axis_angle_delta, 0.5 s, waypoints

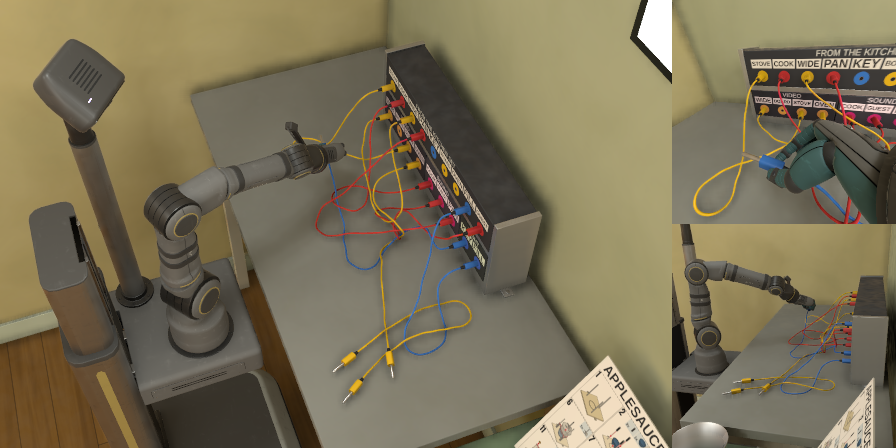R 453 237 113, 2 71 -70, 99 -11 -9, 4, tips 13 27 104, 13 50 105, 6 37 55. Base. Camera 9 -1135 1580, 20 61 -77, 94 -34 -2

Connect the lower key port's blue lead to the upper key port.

position: 5.0 -6.5 5.9; rotation: 0.10 0.20 -0.97 37.9; gripper: 0.0; thumb: 0.0 0.6 -0.2; index: 0.1 -0.6 -0.2; middle: 0.0 0.0 0.1
